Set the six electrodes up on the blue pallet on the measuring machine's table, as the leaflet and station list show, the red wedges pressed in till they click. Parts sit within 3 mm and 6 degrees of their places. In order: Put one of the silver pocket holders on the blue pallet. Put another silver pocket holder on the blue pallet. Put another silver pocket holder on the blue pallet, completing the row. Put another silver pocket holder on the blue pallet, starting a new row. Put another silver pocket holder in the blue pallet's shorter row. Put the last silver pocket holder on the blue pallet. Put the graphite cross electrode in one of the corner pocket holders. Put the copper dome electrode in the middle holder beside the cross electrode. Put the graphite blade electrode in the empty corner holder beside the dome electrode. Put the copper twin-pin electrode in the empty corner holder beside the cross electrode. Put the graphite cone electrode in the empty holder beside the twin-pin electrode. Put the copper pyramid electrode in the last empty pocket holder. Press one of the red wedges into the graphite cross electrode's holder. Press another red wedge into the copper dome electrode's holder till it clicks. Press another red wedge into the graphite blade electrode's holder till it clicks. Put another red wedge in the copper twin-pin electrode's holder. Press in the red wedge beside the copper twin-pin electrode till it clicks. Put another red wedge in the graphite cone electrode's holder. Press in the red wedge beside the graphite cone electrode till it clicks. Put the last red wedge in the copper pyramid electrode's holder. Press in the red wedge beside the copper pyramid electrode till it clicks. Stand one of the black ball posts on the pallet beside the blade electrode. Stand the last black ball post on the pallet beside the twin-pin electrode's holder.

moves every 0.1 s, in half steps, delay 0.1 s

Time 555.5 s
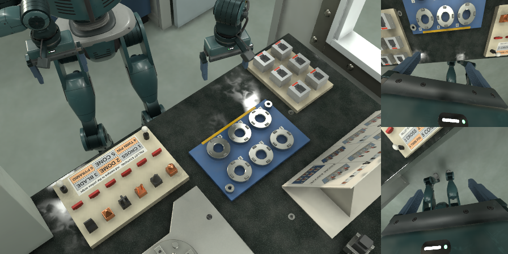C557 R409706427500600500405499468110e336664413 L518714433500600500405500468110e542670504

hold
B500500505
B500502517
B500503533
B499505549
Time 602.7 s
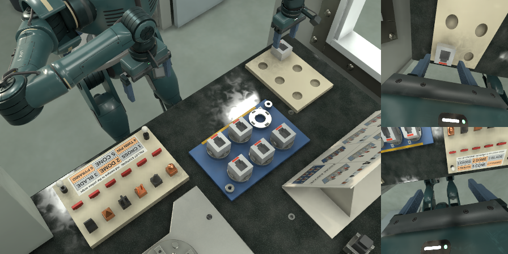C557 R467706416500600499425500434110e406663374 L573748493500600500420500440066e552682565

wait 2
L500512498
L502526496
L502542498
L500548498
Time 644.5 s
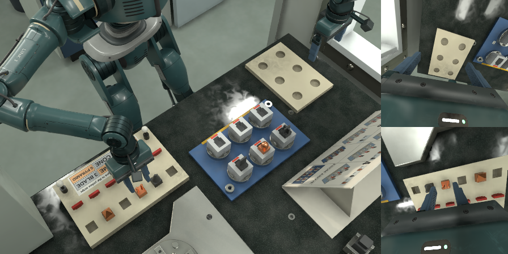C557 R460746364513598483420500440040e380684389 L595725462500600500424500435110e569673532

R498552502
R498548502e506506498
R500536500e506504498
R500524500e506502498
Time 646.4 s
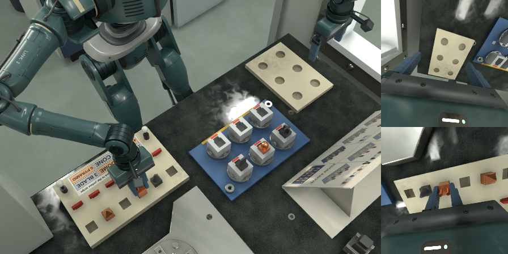C557 R460753364512598483420500440025e380686388 L595725462500600500424500435110e569673532

R533406519
R554424534
R576454549
R591478558
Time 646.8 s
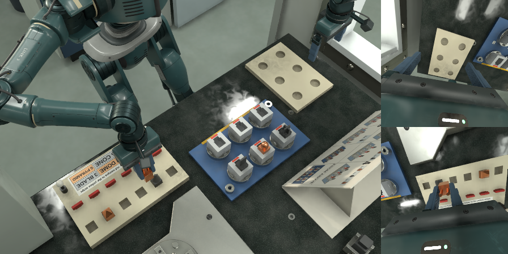C557 R468735369512598483420500440025e384682387 L595725462500600500424500435110e569673532

R597494562e595492480
R595498562e593492484
R595496562500500498500e602496492
R595496562e600498498
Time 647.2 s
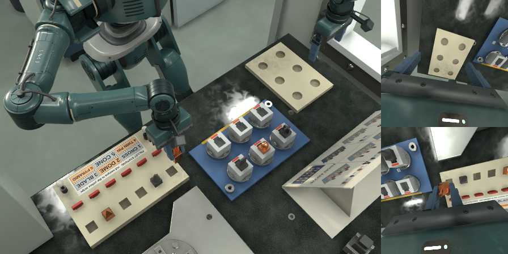C557 R487734382512598483420499440025e403680382 L595725462500600500424500436110e569673532

R595498562e602494506
R595498562
R595498564
R595496562
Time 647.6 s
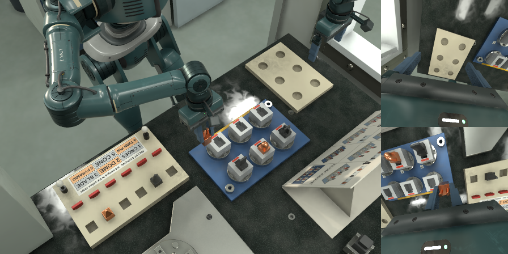C557 R507733395512598483420499440025e425680383 L595725462500600500424500435110e569673532

R595498562
R593498562
R593498562
R595496562
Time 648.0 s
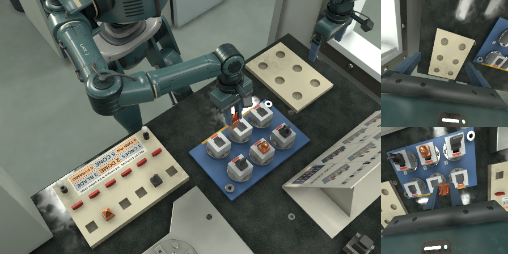C557 R527733409512598483420499440025e447680391 L595725462500600500424500435110e569673532

R593498558
R587500556
R568508545
R545514530500500498500
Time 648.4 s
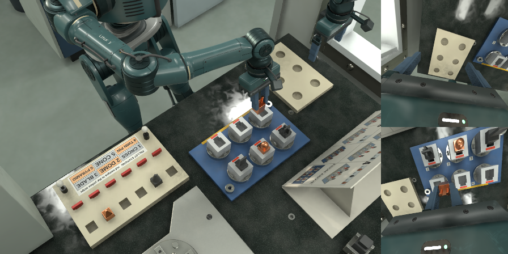C557 R546733421512598483420499440025e466680405 L595725462500600500424500435110e569673532

R523514513
R508510502
R500508498
R500506500
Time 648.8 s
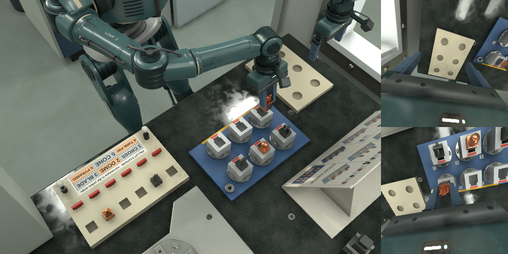C557 R551736424512598483420500440025e472682411 L595725462500600500424500436110e569673532

R500504500
R500502500
hold
hold
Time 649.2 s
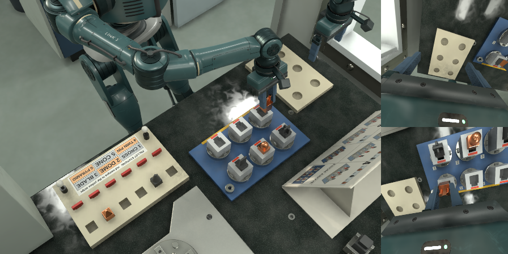C557 R551737424513598483420500440025e472682411 L595725462500600500424500435110e569673532

hold
R494504502
R490512502
R492522502
R496526502
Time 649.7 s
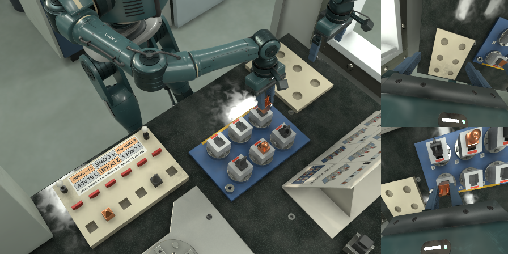C557 R549739424513598483420500440025e471683410 L595725462500600500424500435110e569673532

R498532502
R498534502
R498530500
R500522500
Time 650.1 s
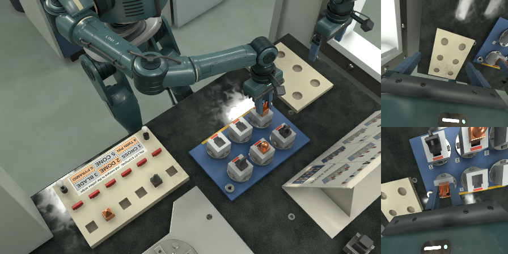C557 R549746424513598483420500440025e471686410 L595725462500600500424500435110e569673532

R500512500
hold
hold
R500500500500500500516
hold
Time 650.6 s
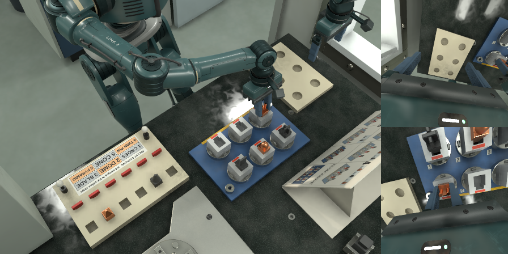C557 R549748424513598483420500440025e471688410 L595725462500600500424500435110e569673532

hold
hold
R500492500
R500480500
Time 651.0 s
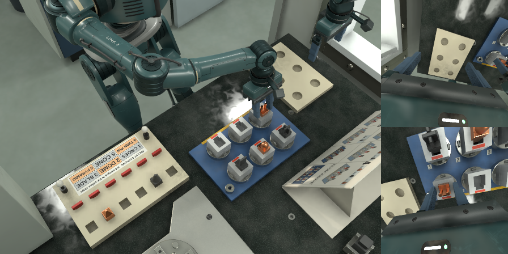C557 R549748424513598483420500440041e471688410 L595725462500600500424500435110e569673532

R500460500
R500442500
R492440492
R475448481
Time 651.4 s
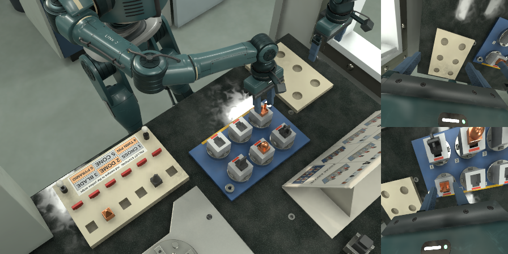C557 R549741424513598483420500440041e471684410 L595725462500600500424500435110e569673532

R450464466
R428482451502500500500
R411494440502500502500
R405502436
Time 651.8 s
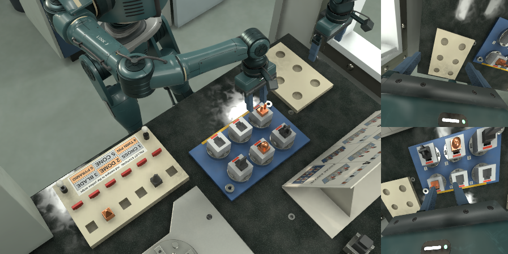C557 R540733418513598483420500440041e462679401 L595725462500600500424500436110e569673532

R405504438
R405506438502500502500
R405506438
R403506436
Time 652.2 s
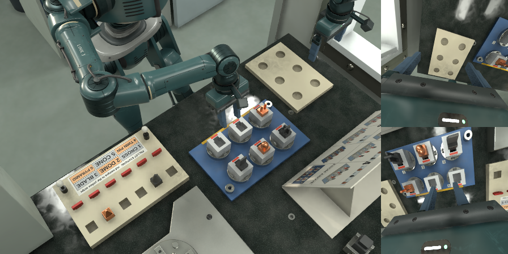C557 R520733405513598484420500440041e442680388 L595725462500600500424500435110e569673532

R405506438
R405506438
R405504438502500504500
R405504436
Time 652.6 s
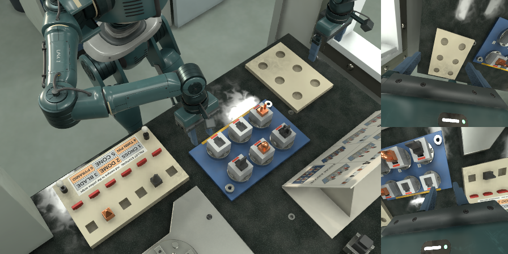C557 R500734391512598485420501440041e420681382 L595725462500600500424500435110e569673532

R407506438
R407510438
R418518446
R434532457
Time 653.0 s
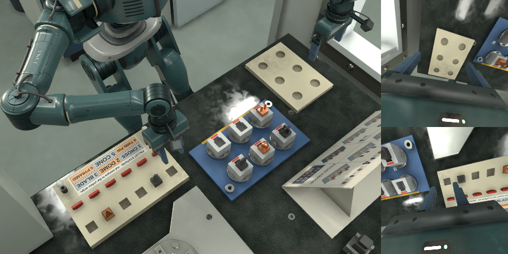C557 R480736378511598486420500439041e398682383 L595725462500600500424500435110e569673532

R459536474500500502500
R483528489
R496518498
R500510500
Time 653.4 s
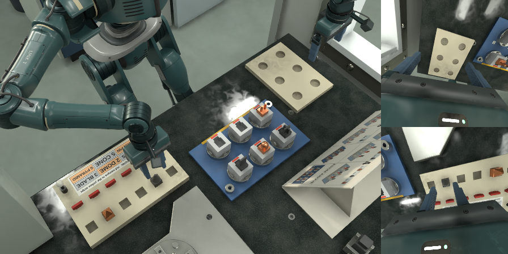C557 R471742372511598486420500439041e389684385 L595725462500600500424500435110e569673532

R500506500
R500504500
hold
hold
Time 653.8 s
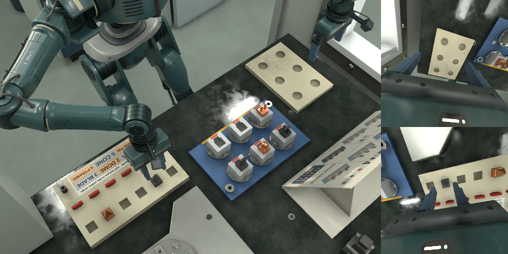C557 R471743372511598486420500440041e390684385 L595725462500600500424500435110e569673532

hold
R500518502
R498538504
R498554502
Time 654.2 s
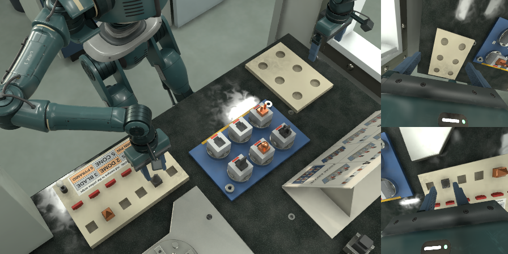C557 R471746372511598486420500440041e390685385 L595725462500600500424500435110e569673532

R500558502e506512500
R500550500e510506498
R498538500e504510500
R498520500e504508500
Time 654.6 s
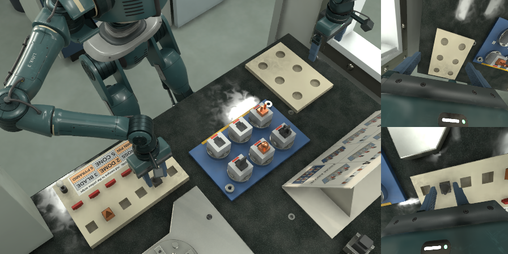C557 R470757372510598486420500440041e391687385 L595725462500600500424500435110e569673532

hold
R500500500
R502500500500500500460
hold
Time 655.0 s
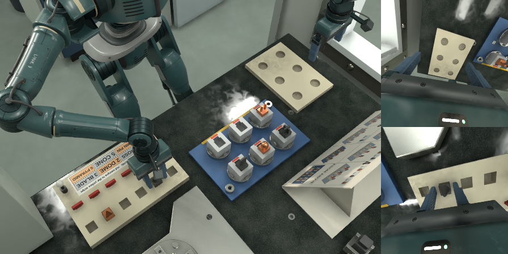C557 R470759372511598486420500440041e391688385 L595725462500600500424500435110e569673532

R500500500
hold
hold
hold
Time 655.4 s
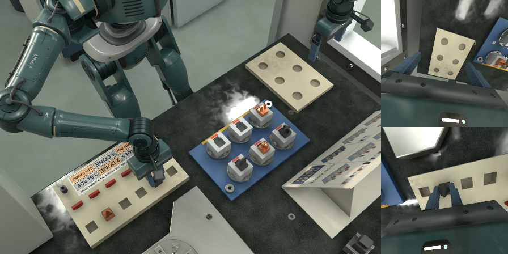C557 R470759372510598486420500440024e391688385 L595725462500600500424500435110e569673532

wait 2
R500480500
R502456500
R504424502
R512404507
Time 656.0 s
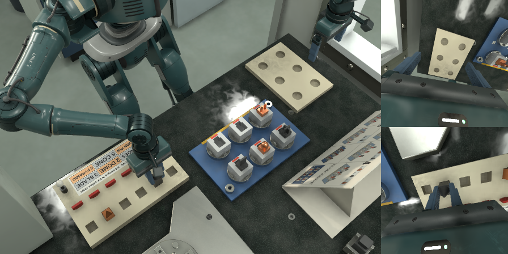C557 R471753372510598486420500440024e391687385 L595725462500600500424500435110e569673532

R533410519
R555430532
R578456547
R591478556
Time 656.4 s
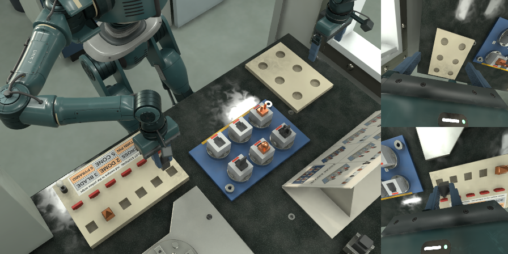C557 R479735377510598486420500440024e395682384 L595725462500600500424500435110e569673532

R597494560
R597498558e604494501
R597500560e600494508
R597498560e601496516
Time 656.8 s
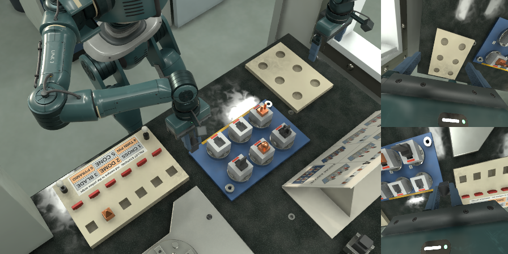C557 R499734390510599486420499440024e417681382 L595725462500600500424500435110e569673532

R599500560502500498500e601496524
R597500558e601500532
R595498558500500498500
R589502556
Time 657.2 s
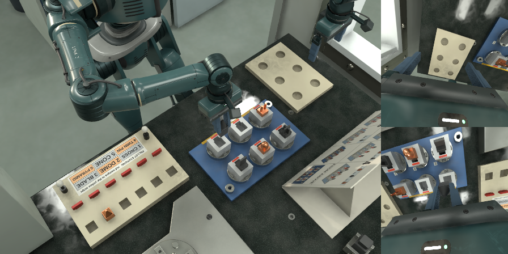C557 R519734402510599487420500440024e439680387 L595725462500600500424500435110e569673532

R570508543
R547514530
R523516515
R506514504
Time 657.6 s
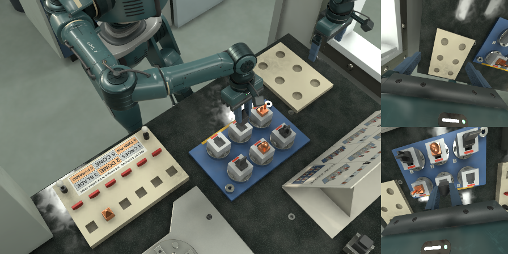C557 R533736411510599486420500440024e455681395 L595725462500600500424500435110e569673532

R500510500
R500506498
R500504500
hold
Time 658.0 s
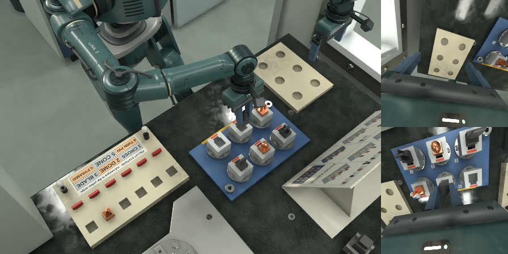C557 R533737411511599486420500440024e455682395 L595725462500600500424500436110e569673532

hold
hold
R500514500
R500528500
R500540500
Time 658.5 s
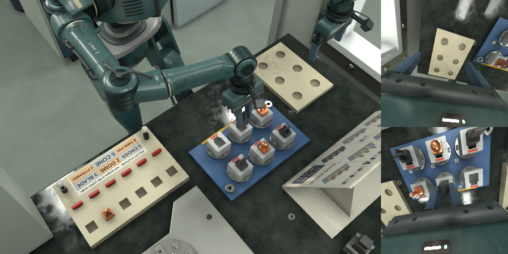C557 R533740411510599486420500440024e455683395 L595725462500600500424500435110e569673532

R500542502
R500538502
R500528500
R498516500
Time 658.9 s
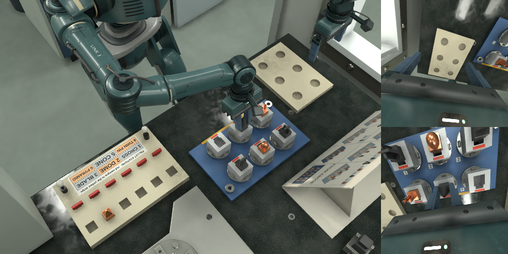C557 R533748411510599486420500440024e455687396 L595725462500600500424500435110e569673532

hold
hold
R500502500500500500516
hold
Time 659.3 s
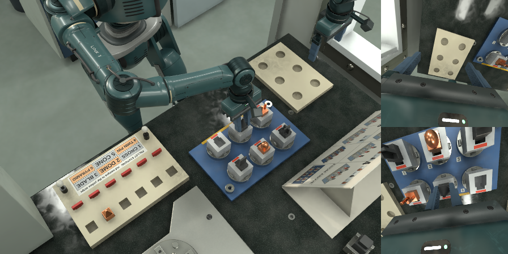C557 R533749411511598486420500440024e455688396 L595725462500600500424500435110e569673532

hold
hold
hold
hold
R500492500
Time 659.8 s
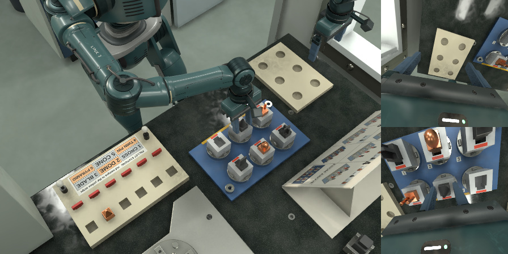C557 R533749411511598486420500440040e455688396 L595725462500600500424500435110e569673532

R500478500
R500458500
R500442500
R492438492
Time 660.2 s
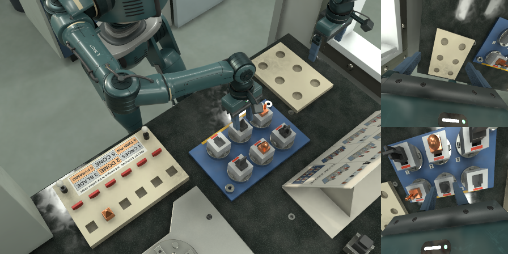C557 R533743411511598486420500440040e455686396 L595725462500600500424500435110e569673532

R477446483
R455464468
R430480453
R413492442
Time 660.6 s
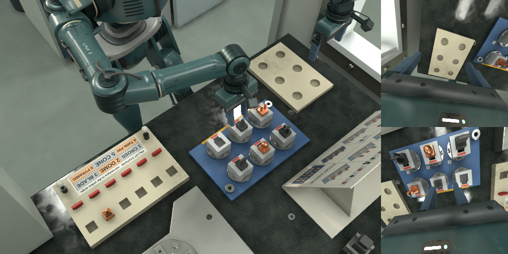C557 R526733407511598486420500440040e450680392 L595725462500600500424500435110e569673532

R407500438
R409504440
R409506440500500502500
R407504438
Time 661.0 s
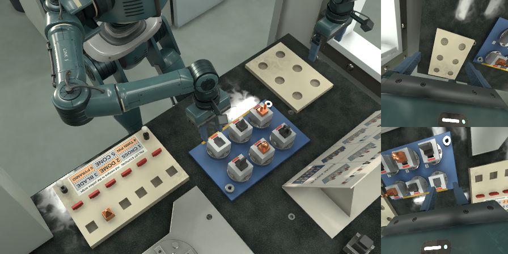C557 R507733394511598486420501440040e430680384 L595725462500600500424500435110e569673532

R407504438
R409504440
R409504440
R409504440
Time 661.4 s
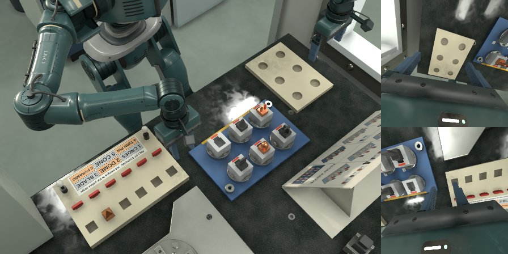C557 R488734381511598486420500439040e409681382 L595725462500600500424500435110e569673532

R409504440
R407504440
R407502440
R407502438
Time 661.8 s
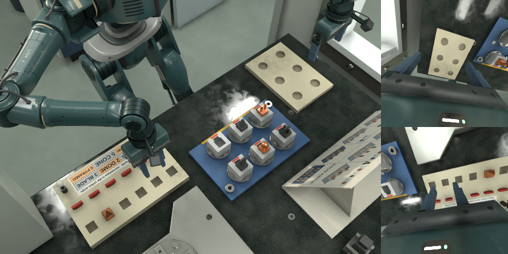C557 R468735368511598486420501439040e390682385 L595725462500600500424500435110e569673532

R407502438
R409506440500500502500
R409510440
R422520447
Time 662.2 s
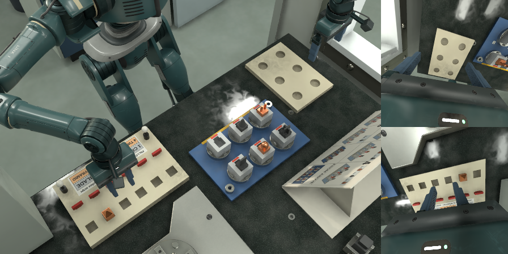C557 R449736355511598487421501439040e375682391 L595725462500600500424500435110e569673532

R438532461
R463534478
R483526489
R496516498
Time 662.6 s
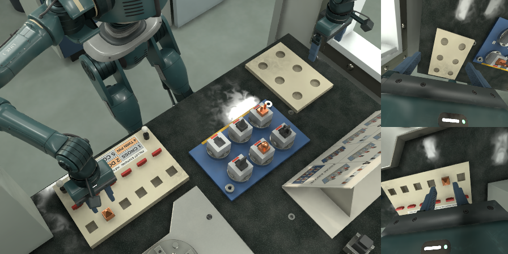C557 R438742348511598487420501439040e368683395 L595725462500600500424500435110e569673532

R500510500
R500506500
R500504500
hold
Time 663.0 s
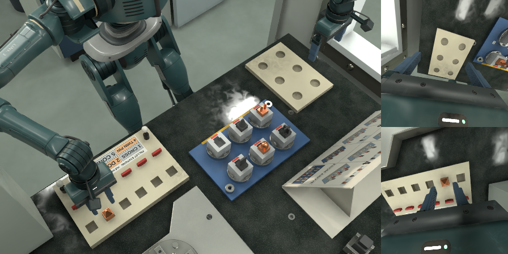C557 R438744348511598486420501439040e368683395 L595725462500600500424500435110e569673532

hold
hold
R502518500
R504538498
R504554498
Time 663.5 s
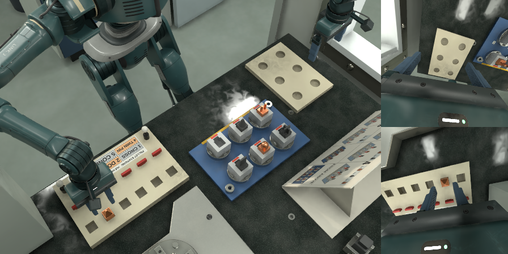C557 R438745348511598486420501440040e368683395 L595725462500600500424500435110e569673532

R502558500e510502492
R500552502
R500536500
R498520500
